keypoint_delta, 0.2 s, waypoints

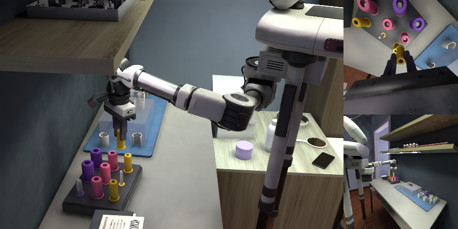R -151 590 981, -1 100 0, -67 -1 75, 24. Base. Camera 1555, 1 46 89, 100 -3 0

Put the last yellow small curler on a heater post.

R507505443494500507509501494 B500500500
